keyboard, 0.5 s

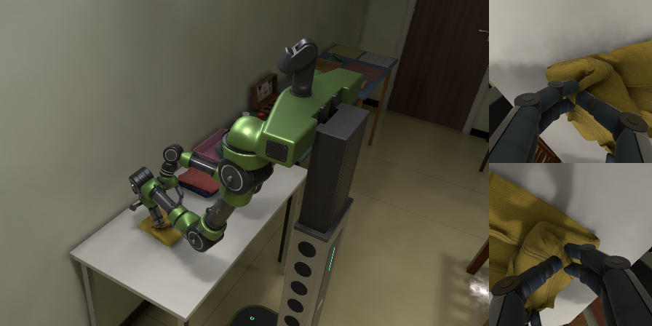R -197 1254 1522, 39 89 -22, 91 -35 21, 0, tips 0 -14 143, 12 1 145, -12 -2 144. L -255 1253 1399, 38 90 -23, -38 37 85, 0, tips 0 13 143, 12 1 146, -12 -1 145. Base. Camera 1328, 4 55 83, 100 -8 0

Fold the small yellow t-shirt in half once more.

R> a6 f16 w4 e1 l1 L> a5 f16 w3 k1 l1
